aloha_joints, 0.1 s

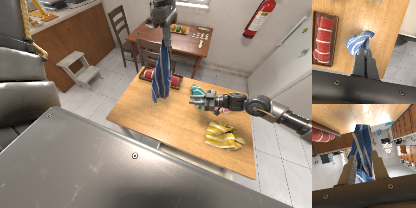R joints 69 39 -93 98 -19 22 58, 517 -40 1021, 0 93 -38, -100 0 0, 29. L joints 139 18 -129 93 -52 49 -100, 542 144 1293, 0 -21 -98, -100 -1 0, 2. Torso joints 838. Base. Camera 115 26 1519, 50 20 -84, 37 -93 0
[2.429, 0.313, -2.249, 1.616, -0.901, 0.849, -1.751, 0.02, 1.200, 0.683, -1.631, 1.704, -0.335, 0.375, 1.015, 0.27, 0.838, 0.000, 0.000, 0.000]

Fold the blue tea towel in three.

[2.429, 0.312, -2.249, 1.616, -0.901, 0.850, -1.753, 0.02, 1.200, 0.683, -1.631, 1.705, -0.335, 0.375, 1.015, 0.27, 0.838, 0.000, 0.000, 0.000]
